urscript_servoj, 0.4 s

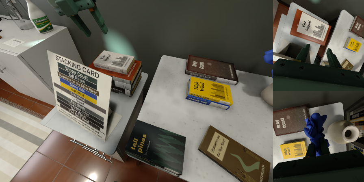R joints 98 55 -50 73 115 -132 66, 635 -476 959, 26 -6 -96, -15 -99 2, 15. L joints 149 46 -113 99 141 -86 73, 579 199 1027, 27 -24 -93, -5 -97 24, 55. Torso joints 166. Base. Head 9 52. Camera 225 12 1189, 61 9 -78, 15 -99 0
servoj([1.7095, 0.9650, -0.8649, 1.2686, 2.0133, -2.3085, 1.1489]) # right
rq_move(220) # right
servoj([2.5960, 0.7975, -1.9771, 1.7275, 2.4679, -1.5065, 1.2656]) # left
rq_move(128) # left
set_torso([0.166])
set_base([0.000, 0.000, 0.0000])
set_head([0.1501, 0.9002])

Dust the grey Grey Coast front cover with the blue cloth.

servoj([1.7109, 0.9636, -0.8662, 1.2696, 2.0133, -2.3103, 1.1496]) # right
rq_move(237) # right
servoj([2.5950, 0.7991, -1.9772, 1.7265, 2.4681, -1.5068, 1.2635]) # left
set_base([0.031, -0.062, 0.0652])
